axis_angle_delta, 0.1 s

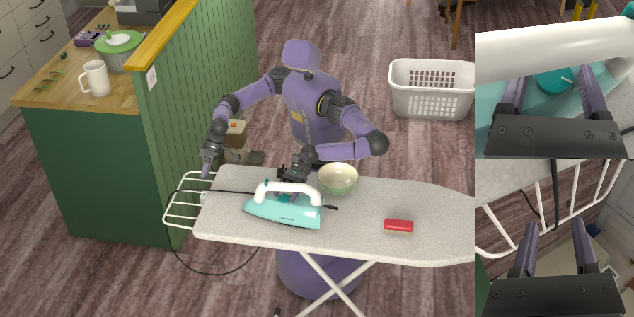R 555 -31 931, 58 12 -80, 61 58 53, 34. L 458 289 968, 90 25 -34, 27 -96 0, 50. Camera 1345 1321 2194, -45 -65 -61, -77 63 -9

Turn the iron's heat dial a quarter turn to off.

right position: 0.0 0.0 0.0
left position: 0.0 0.0 0.0; rotation: -0.11 -0.01 -0.99 0.5; gripper: 4.6
